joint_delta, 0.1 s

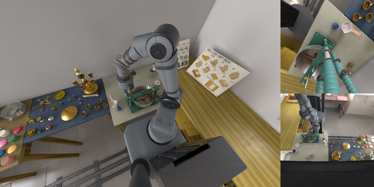R joints 44 -86 15 123 -13 50 -137, 389 85 205, 0 0 -100, 23 97 0, 27. Torso joints 802. Base. Head -22 58. Camera 3 142 822, 49 -20 -85, -37 -93 0

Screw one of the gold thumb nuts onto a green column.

R503506513513508469386486 B500500500 E501499
